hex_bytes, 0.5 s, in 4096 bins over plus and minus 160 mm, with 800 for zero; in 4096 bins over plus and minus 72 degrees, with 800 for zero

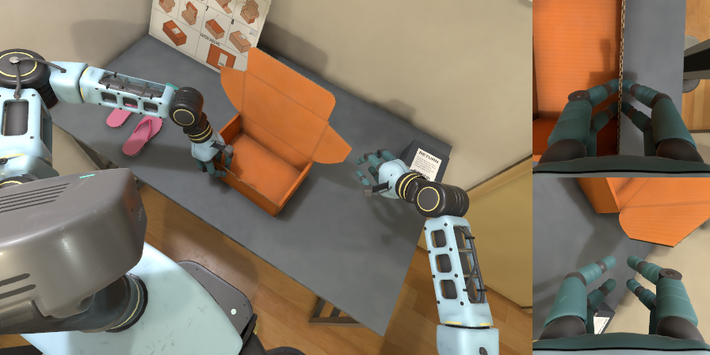R 319 623 348, -25 69 68, -24 -72 65, 14, tips 19 -14 131, 19 15 131, -19 15 131, -19 -15 131. L -51 739 378, 31 93 -20, -56 0 -83, 0, tips 19 5 130, 19 -7 130, -19 -8 130, -19 5 131. Base. Camera 1564, 9 90 44, 99 -11 0

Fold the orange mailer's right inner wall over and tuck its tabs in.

7F27FF810800800800E0A8008008008008008008008008008008008007FC7ED809800800800FFF8008008008008008008008008008008008007FA800800
